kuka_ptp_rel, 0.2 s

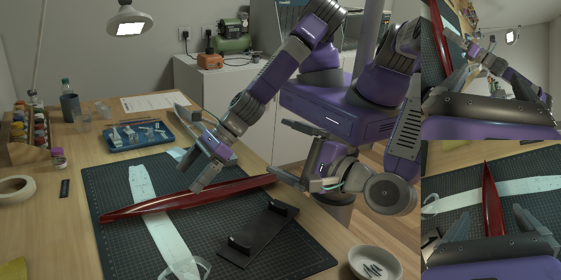R joints -58 88 -46 81 164 -2 69, 603 100 83, 69 -3 -72, -4 -100 0, 94. L joints 42 53 -3 85 61 94 101, 461 275 219, 29 -96 1, -32 -9 94, 94. Torso joints 244. Camera 856 795 547, -37 -82 -44, -91 41 0

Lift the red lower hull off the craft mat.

R: PTP_REL {A1 0.10, A2 0.30, A3 -0.04, A4 -0.21, A5 0.05, A6 0.07, A7 0.11}
